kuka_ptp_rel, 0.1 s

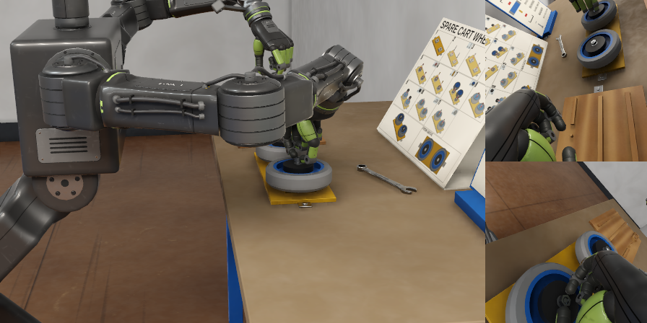R joints 91 36 -89 94 122 -71 -59, 430 -62 49, 0 0 -100, -37 93 0, 8, tips 17 31 107, 18 64 108, 6 43 74, -10 40 66, -21 39 59. L joints 129 80 -119 97 124 -72 -46, 426 370 119, -1 -1 -100, -50 86 0, 11, tips 17 -28 106, 17 -66 108, 6 -44 74, -9 -40 66, -21 -39 59. Torso joints 330. Base. Camera 206 -1454 508, 8 95 -31, 100 -9 -2

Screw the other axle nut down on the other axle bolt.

R: PTP_REL {A1 -0.06, A2 -3.84, A3 -0.01, A4 -4.66, A5 1.39, A6 -7.16, A7 -10.34}
R: GRIP(7.2)
L: PTP_REL {A1 0.09, A2 0.03, A3 -0.17, A4 0.06, A5 -0.01, A6 0.09, A7 -0.02}
L: GRIP(11.6)
